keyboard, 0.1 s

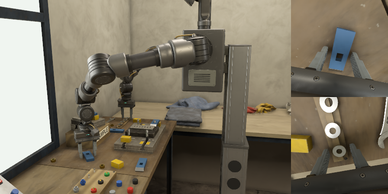R -135 518 1799, 0 100 0, -97 0 24, 48. L -282 529 1200, 0 100 0, -91 0 -41, 54. Base. Camera 542, 0 21 98, 100 1 0

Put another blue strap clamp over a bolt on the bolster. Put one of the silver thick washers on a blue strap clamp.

R> r1 x40 L> x40
